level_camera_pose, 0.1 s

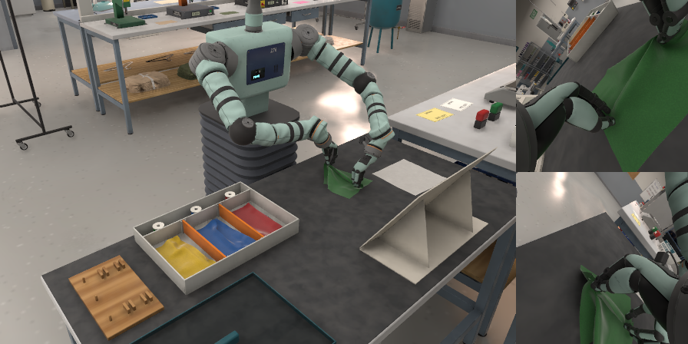R 268 807 1476, 1 100 0, 78 -1 63, 0, tips 12 41 104, 19 38 104, 4 45 107. L 367 843 1381, 0 100 0, 71 1 70, 6, tips 15 -28 105, 18 -48 106, 3 -45 105. Base. Camera 856, 0 50 87, 100 0 0
R567702619501600500578499563000t500500500i500500500m500500500 L592711595500600500571501570006t500500500i500500500m500500500 B500500500

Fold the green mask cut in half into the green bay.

Rt502518492i496490495m500488494 L592712596500600500571500570000t500495500i500506497m501505496
